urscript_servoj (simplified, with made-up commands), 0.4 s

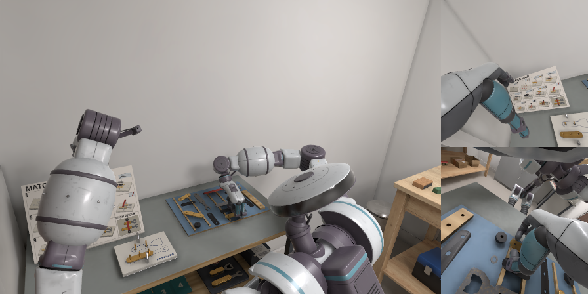R joints 137 49 -101 103 132 -99 -110, 607 -207 14, -3 1 -100, -96 27 3, 17, tips 25 32 133, 26 84 134, 8 54 92. L joints 145 68 -54 106 82 -97 38, 659 397 449, 24 -8 -97, -97 -4 -24, 119, tips 22 14 152, 30 -130 154, 6 -130 154. Torso joints 268. Base. Camera -164 690 884, 64 -65 -40, -70 -71 3
right: servoj([2.3849, 0.8586, -1.7657, 1.7981, 2.3012, -1.7271, -1.9230])
right: rq_move(219)
right: set_thumb([0.025, 0.032, 0.133])
right: set_index([0.026, 0.084, 0.134])
right: set_middle([0.008, 0.054, 0.092])
left: servoj([2.5225, 1.1802, -0.9367, 1.8425, 1.4267, -1.6877, 0.6642])
left: rq_move(0)
left: set_thumb([0.022, 0.014, 0.152])
left: set_index([0.030, -0.130, 0.154])
left: set_middle([0.006, -0.130, 0.154])
set_torso([0.268])
set_base([0.000, 0.000, 0.0000])

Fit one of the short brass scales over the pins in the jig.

right: servoj([2.3825, 0.8580, -1.7668, 1.7971, 2.2984, -1.7251, -1.9244])
right: rq_move(234)
right: set_thumb([0.024, 0.037, 0.133])
right: set_index([0.026, 0.080, 0.135])
right: set_middle([0.008, 0.055, 0.092])
left: servoj([2.5222, 1.1792, -0.9372, 1.8415, 1.4260, -1.6875, 0.6640])
set_base([0.000, 0.000, 0.0001])
